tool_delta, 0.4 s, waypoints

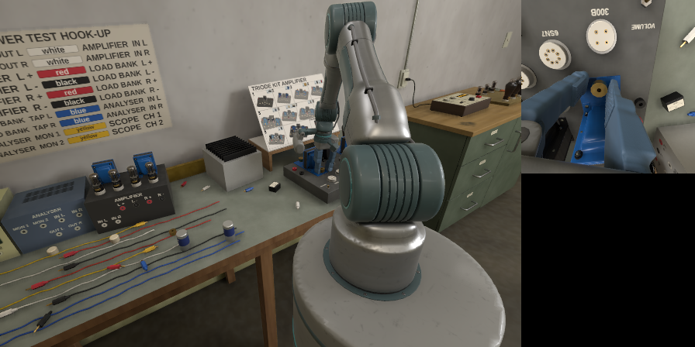R 210 534 964, -7 100 0, -98 -7 -21, 32. Base. Camera 589, -3 49 87, 100 7 0

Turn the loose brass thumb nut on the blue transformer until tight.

R506496501500505434480 B500501500
